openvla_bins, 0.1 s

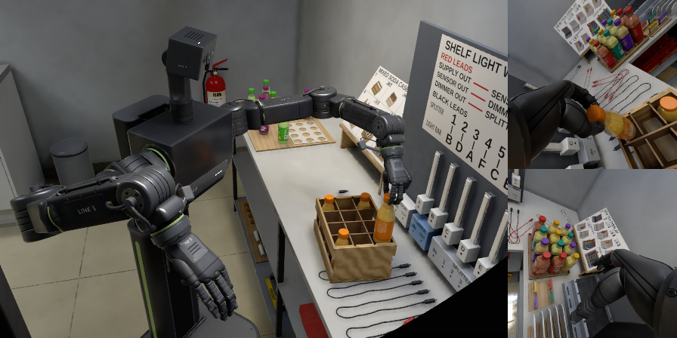R -77 207 723, 1 85 53, 83 29 -48, 81, tips 13 -10 103, 18 89 104, 3 90 105, -11 90 102, -24 88 86. L 385 83 1229, 0 85 52, -19 -51 84, 23, tips 12 -20 104, 20 -56 106, 5 -56 105, -8 -35 48, -18 -34 43. Base. Camera 1806, -1 -85 -52

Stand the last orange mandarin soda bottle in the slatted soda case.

128 128 128 128 128 128 255 128 128 128 128 128 128 128 128 128 128 128 128 128 128 128 128 128 128 128 128 128 27 128 128 128 128 128 128 128 128 128 128 128 128 128 128 128 128 128 128
